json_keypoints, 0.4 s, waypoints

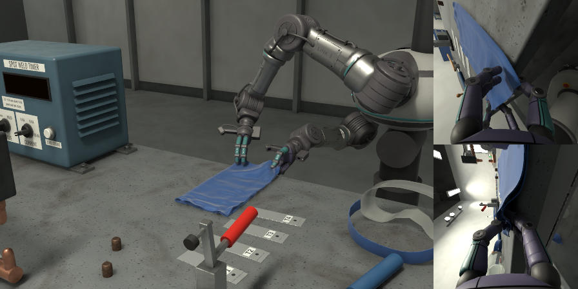R 227 243 874, 3 99 -13, 10 -14 -99, 0, tips 0 -4 98, 8 3 99, -8 3 98. L 314 246 871, -26 72 -64, 22 -61 -77, 9, tips 0 10 97, 8 -10 97, -8 -10 97. Camera -191 1132 1272, 51 -79 -33, -84 -54 -2
{"right": {"points": [223.4, 124.2, 890.0, 226.5, 244.4, 883.7, 228.5, 241.7, 864.0], "thumb": [0.0, -4.2, 97.8], "index": [7.6, 3.0, 99.0], "middle": [-7.6, 3.2, 97.8]}, "left": {"points": [346.0, 159.9, 948.2, 317.5, 237.3, 859.8, 311.1, 255.0, 882.1], "thumb": [0.0, 10.4, 96.5], "index": [7.6, -10.1, 97.2], "middle": [-7.6, -9.9, 97.1]}}

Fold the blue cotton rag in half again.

{"right": {"points": [223.3, 124.2, 889.9, 226.4, 244.4, 883.5, 228.4, 241.7, 863.8], "thumb": [0.0, 14.8, 86.4], "index": [7.6, -13.2, 90.3], "middle": [-7.6, -10.0, 90.6]}, "left": {"points": [347.3, 156.3, 949.2, 317.8, 236.6, 864.4, 313.5, 248.7, 879.7], "thumb": [0.0, 1.0, 95.6], "index": [7.6, -0.8, 96.3], "middle": [-7.6, -0.7, 96.2]}}
